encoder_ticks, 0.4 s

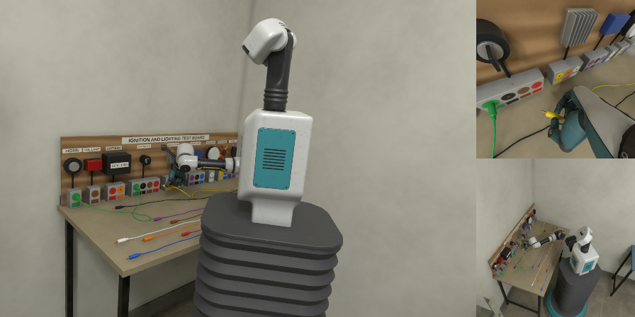R joints -8 56 109 25 -81 119, 413 -519 58, 38 20 -90, -3 -97 -23, 1, tips 18 35 106, 18 57 108, 7 45 63, -11 42 56, -22 42 51. Torso joints 339. Base. Camera 67 838 555, 2 -97 -22, -99 -5 12
1953,2688,3284,2335,1130,3401,1,18,35,106,18,57,108,7,45,63,-11,42,56,-22,42,51,339,0,0,2048

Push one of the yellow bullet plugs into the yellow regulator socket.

1993,2707,3221,2403,1076,3531,0,19,43,102,21,48,104,7,44,63,-11,42,56,-21,41,51,339,0,0,2048
